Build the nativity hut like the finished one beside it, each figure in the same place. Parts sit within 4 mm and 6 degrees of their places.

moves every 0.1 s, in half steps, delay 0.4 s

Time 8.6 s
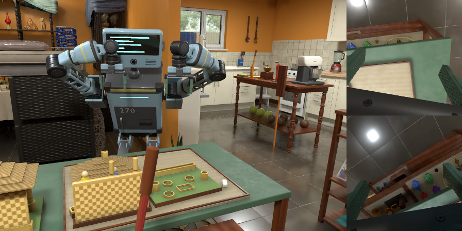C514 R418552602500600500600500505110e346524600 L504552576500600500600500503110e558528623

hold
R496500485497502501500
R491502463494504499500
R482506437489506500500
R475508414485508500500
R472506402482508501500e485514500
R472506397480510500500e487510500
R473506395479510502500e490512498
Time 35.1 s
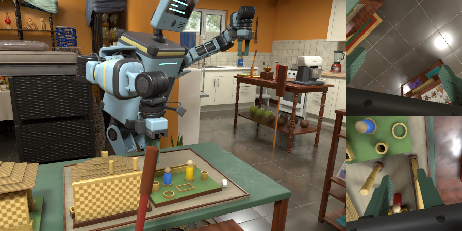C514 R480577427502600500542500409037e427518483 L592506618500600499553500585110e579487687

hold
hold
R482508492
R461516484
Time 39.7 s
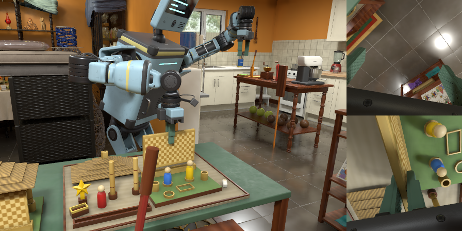C514 R496580475500600501544500410009e420518484 L592506618500600499553500585110e579487687

R500506500497500507500
R502512501
R502514501
R503508503
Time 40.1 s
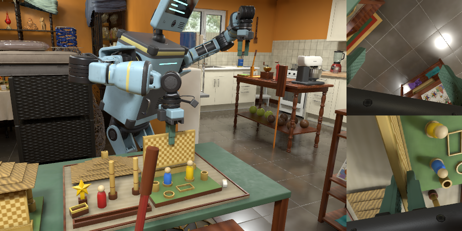C514 R496581475499600500543500410009e421518484 L592506618500600499553500585110e579487687

R507504503
R505506502
R498510499502500496500
R496514498502500495500
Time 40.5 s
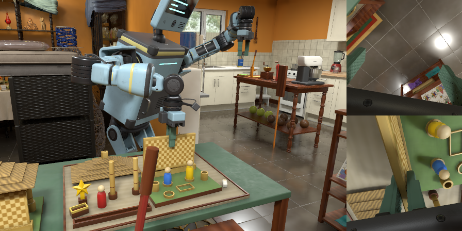C514 R496583475497600499543501410009e422519484 L592506618500600499553500585110e579487687

R496518498502500495500
R496516498
R498512499
hold
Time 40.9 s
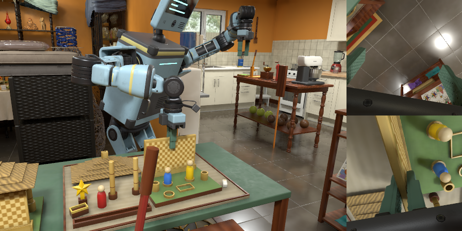C514 R497585475499600500543500410009e422519484 L592506618500600499553500585110e579487687

hold
hold
R498500499500500500513
hold
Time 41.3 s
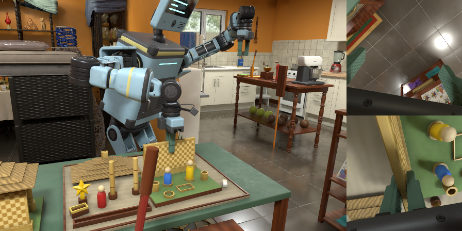C514 R496588475500600500543500410009e421520484 L592506618500600499553500585110e579487687

hold
hold
R502490501
R502470501
R498448499500502500500
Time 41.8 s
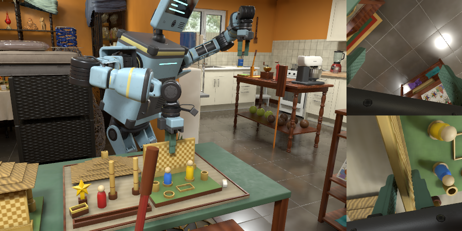C514 R496588475500600500543500410022e421520484 L592506618500600499553500585110e579487687

R494432495500504500500e490478502
R478438481500510500518
R452464461500522500500
R432490443500530500500
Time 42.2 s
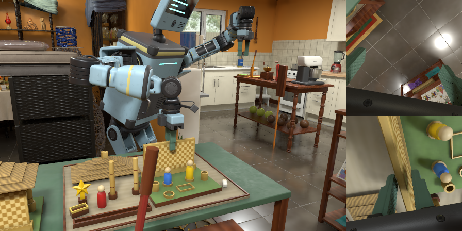C514 R496582475500600500543500410022e420519484 L592506618500600499553500585110e579487687

R425502437500532500500
R423506437500534500500
R423508438500534500500
R424510439500532500500
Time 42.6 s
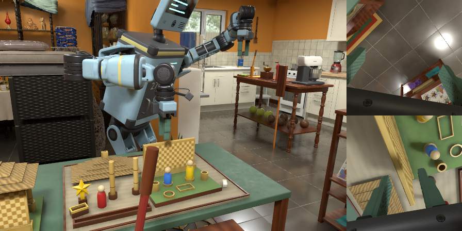C514 R487573468500600500529500404040e412517487 L592506618500600499553501585110e579487687

R425510437500532500500
R427508438500532500500
R431508444498532499500
R444508455498526499500
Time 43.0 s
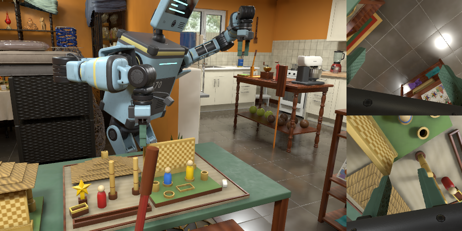C514 R468575452501600501502501400040e402519490 L592506618500600499553501585110e579487687

R458506466499518502500
R476504480499510502500
R491502491
hold
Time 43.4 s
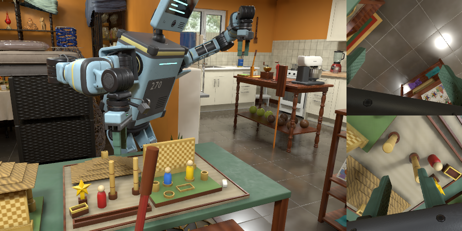C514 R454577441502600500480501402040e397520493 L592506618500600499553501585110e579487687

R502498501500500500500
hold
R500500500
R500514500
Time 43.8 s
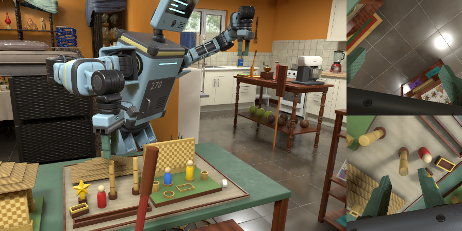C514 R452577439501600500477500403040e397520493 L592506618500600499553500585110e579487687

R499534502
R499548502
R499554502
R500548500
R500540500
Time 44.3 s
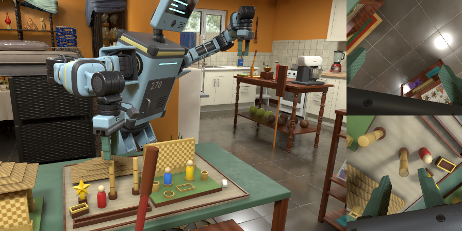C514 R452580439501600500477500403040e397520493 L592506618500600499553500585110e579487687

R500524500
hold
R500502500
R500500500500500500460
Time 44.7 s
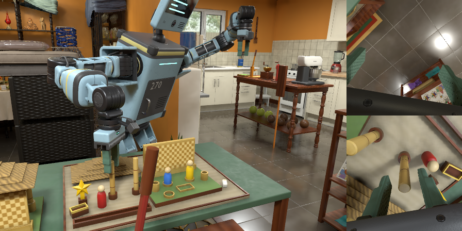C514 R452591440501600500477501403040e398521492 L592506618500600499553500585110e579487687

hold
hold
hold
hold
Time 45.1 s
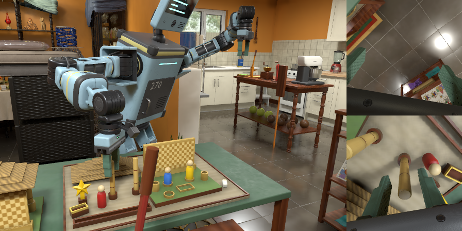C514 R452592440501600500477500403024e398521492 L592506618500600499553500585110e579487687

hold
R500478500
R502454501
R508434501
R516422503500502500500
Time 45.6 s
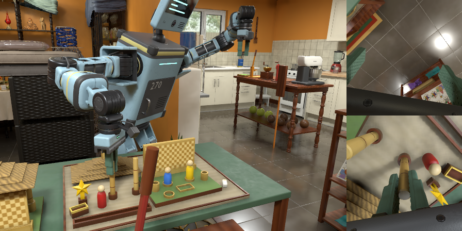C514 R452592440501600500477500403015e398521492 L592506618500600499553500585110e579487687

R529414504
R540410505502504501500
R543408506502504501500
R547416508500506500500
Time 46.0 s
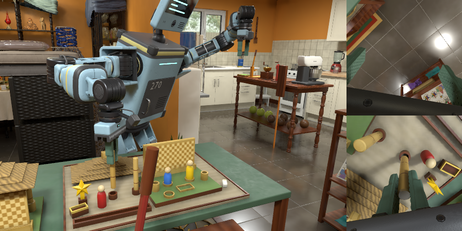C514 R454579440501600500476500403015e398520493 L592506618500600499553500585110e579487687

R568448511500508500500
R586488513500508500500
R582532513499508502500
R563566511500506500500e539500487
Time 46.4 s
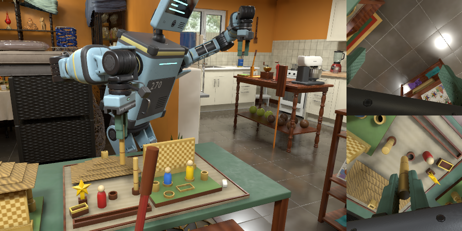C514 R463559441501600500474501404015e404518489 L592506618500600499553500585110e579487687

R545580507501504498500e525506494
R532578506499504497500
R522566505
R514544502
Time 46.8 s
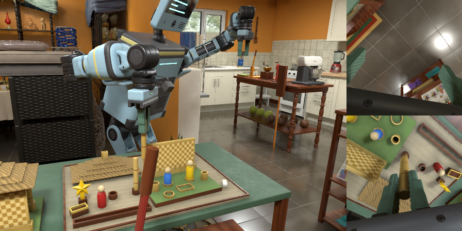C514 R480564444500600501468501405015e416517486 L592506618500600499553500585110e579487687

R506520501
R502506501
hold
hold
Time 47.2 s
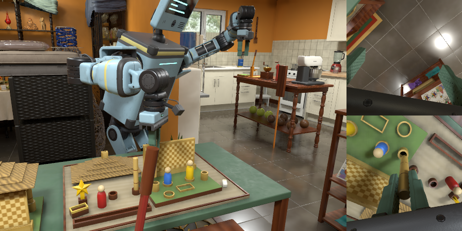C514 R485578445501600500466501406015e419520485 L592506618500600499553500585110e579487687

R500510500502500501500
R500520500
R500526500
R500528500
R500530500
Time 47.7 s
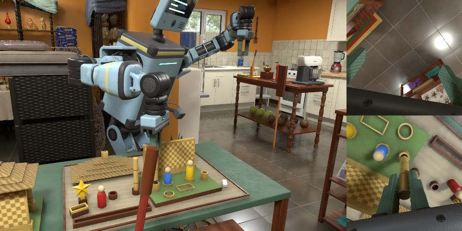C514 R485579445501600501466501406015e420520485 L592506618500600499553500585110e579487687

R500530500
R500520500
hold
hold
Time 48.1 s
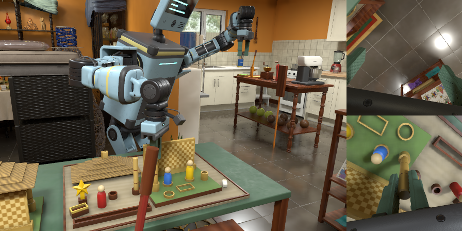C514 R485586445501600501466501406015e420522484 L592506618500600499553500585110e579487687

R500500500500502500513
hold
R500500500500500500500
hold
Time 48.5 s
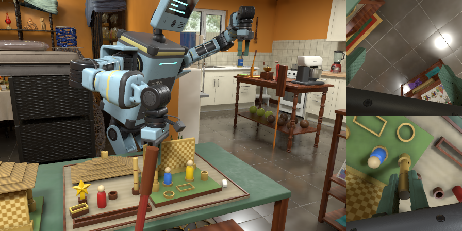C514 R485588445501600501466501406015e421522484 L592506618500600499553500585110e579487687

R500488500
R500470500
R498448499
R496432498
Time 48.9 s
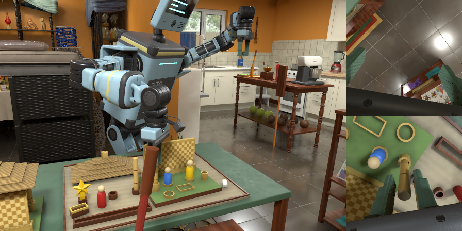C514 R485588445500600501466501406028e421522484 L592506618500600499553500585110e579487687

R478442490500498504510
R446476473503494512500
R423504463506492516500
R413522458506492516500
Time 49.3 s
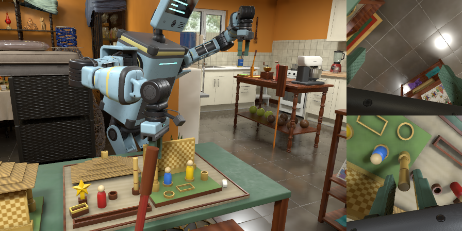C514 R485580445501600501466501406028e419520485 L592506618500600499553500585110e579487687

R413532460504492515500
R418542463503492517500
R426548464504494515500
R435550468503494512500
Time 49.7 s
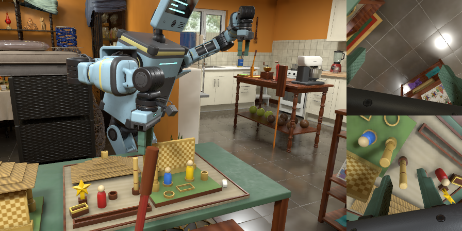C514 R473576439492600504470501405038e417520485 L592506618500600499553500585110e579487687

R445544475501496512500
R462532483500496509500
R479518488
hold
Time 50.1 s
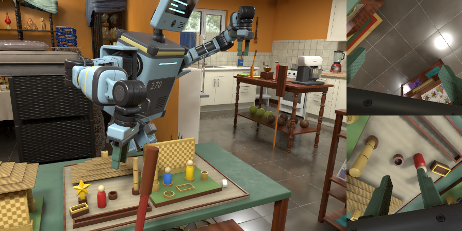C514 R456585431481598506475501403038e416522485 L592506618500600499553501585110e579487687

R498502499
hold
R500500500
R500510500e503494499
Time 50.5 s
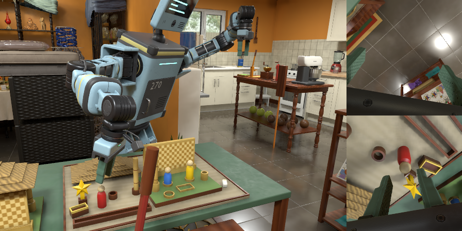C514 R448591427476597506477501403038e417524485 L592506618500600499553500585110e579487687

R496530500
R493546501
R492556503
R492556503
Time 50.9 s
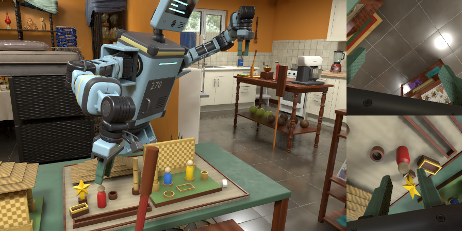C514 R448593427476597506477500403038e417523485 L592506618500600499553500585110e579487687

R493548501
R497532501500500500500
hold
hold
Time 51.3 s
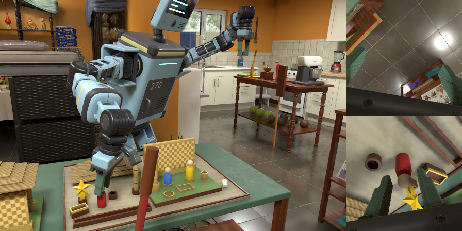C514 R447603428476597506477501403038e419526485 L592506618500600499553500585110e579487687

R498498499500500500462
hold
R500500500
hold
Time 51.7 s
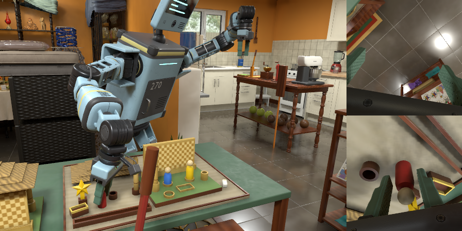C514 R446608428476597506477501403038e420527485 L592506618500600499553500585110e579487687

hold
hold
R500478500
R504452500
R520434505500502500500
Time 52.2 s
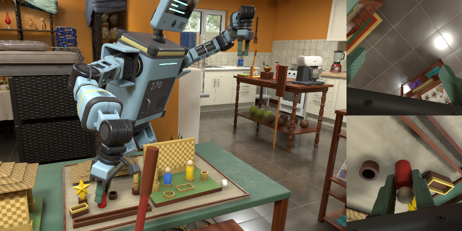C514 R446607428476597506477501403024e420527485 L592506618500600499553500585110e579487687

R538430508
R559432511500504500500
R579440514500506500500
R589446516500506500500
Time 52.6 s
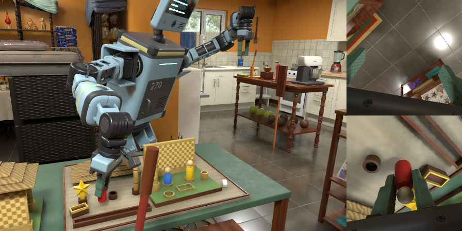C514 R449597429476597506476501403024e418525485 L591506618500600499553500585110e579487687

R591448517502506501500
R591448517500506500500
R591452517500506500500
R593474518500506500500e580486499
